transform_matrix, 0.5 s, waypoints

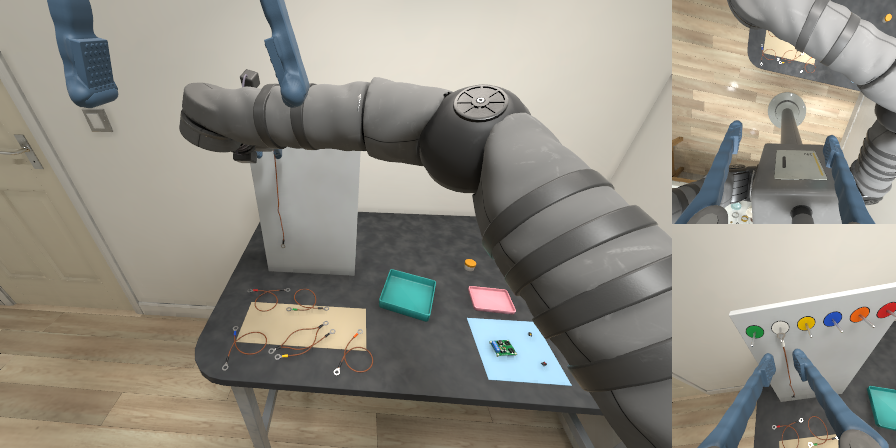R 759 80 1213, 85 -15 -50, -17 -98 0, 28. L 334 66 1411, 0 -1 -100, -13 -99 1, 124. Camera 108 -9 1445, 82 -8 -56, -10 -99 0
right matrix: 0.494 -0.174 0.852 0.759 -0.087 -0.985 -0.151 0.080 0.865 0.001 -0.502 1.213; gripper: 0.028
left matrix: 0.991 -0.132 0.001 0.334 -0.132 -0.991 -0.009 0.066 0.002 0.009 -1.000 1.411; gripper: 0.124

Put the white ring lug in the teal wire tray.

right matrix: 0.494 -0.172 0.852 0.790 -0.086 -0.985 -0.149 0.073 0.865 0.001 -0.501 1.205
